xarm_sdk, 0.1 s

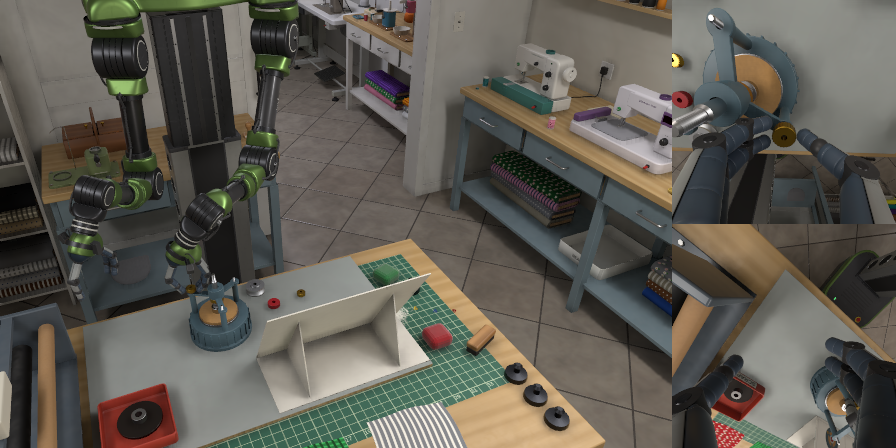R 441 -420 1071, -1 0 -100, -68 73 1, 90, tips 0 -54 146, 12 53 146, -12 53 147. L 476 -198 1002, -1 1 -100, -9 -100 -1, 27, tips 0 23 145, 12 -21 146, -12 -22 146. Base. Camera 1696 -336 1971, -76 35 -55, 42 91 0
right.set_servo_cartesian([441.1, -420.4, 1071.0, 179.5, -0.2, -137.2])
right.set_gripper_position(604)
right.move_thumb(0.0, -54.0, 145.6)
right.move_index(11.5, 52.6, 146.3)
right.move_middle(-11.5, 52.8, 146.7)
left.set_servo_cartesian([476.3, -198.1, 1001.9, -179.3, 0.5, -5.2])
left.set_gripper_position(184)
left.move_thumb(0.0, 23.0, 144.9)
left.move_index(11.5, -21.2, 146.2)
left.move_middle(-11.5, -21.5, 146.4)
base.move(0.0, 0.0, 0.0)

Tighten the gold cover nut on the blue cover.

right.set_servo_cartesian([441.2, -420.6, 1071.0, 179.5, -0.2, -137.2])
right.set_gripper_position(606)
right.move_thumb(0.0, -54.3, 145.6)
right.move_index(11.5, 52.1, 146.1)
right.move_middle(-11.5, 53.1, 146.7)
left.set_servo_cartesian([477.3, -199.5, 1002.1, -179.6, 0.0, 26.7])
left.set_gripper_position(131)
left.move_thumb(0.0, 19.7, 144.9)
left.move_index(11.5, -16.4, 146.2)
left.move_middle(-11.5, -16.1, 146.4)
base.move(0.1, -0.2, 0.0)
